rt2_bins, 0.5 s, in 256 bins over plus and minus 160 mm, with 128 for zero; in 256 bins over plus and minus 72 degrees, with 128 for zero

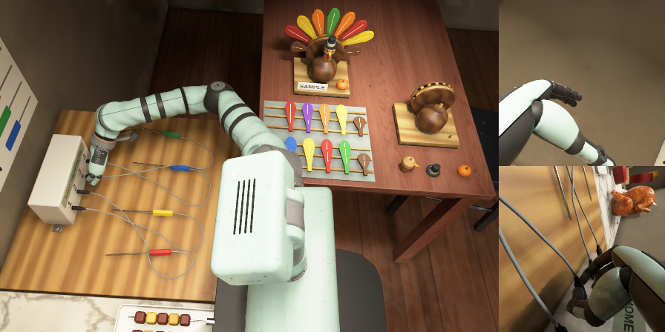R 574 -317 35, 50 2 -87, -3 100 0, 1, tips 15 29 90, 15 48 91, 5 37 55. L 454 194 444, 67 -66 -33, -74 -60 -30, 81, tips 13 10 103, 18 -89 104, 3 -89 105. Base. Camera 143 246 1069, -1 -53 -85, -100 -6 5

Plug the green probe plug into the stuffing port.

0 135 127 127 128 128 128 255 129 138 123 131 119 122 128 129 127 128 128 128 128 128 128 0 128 128 128 128 128 128 128 128 128 128 128 128
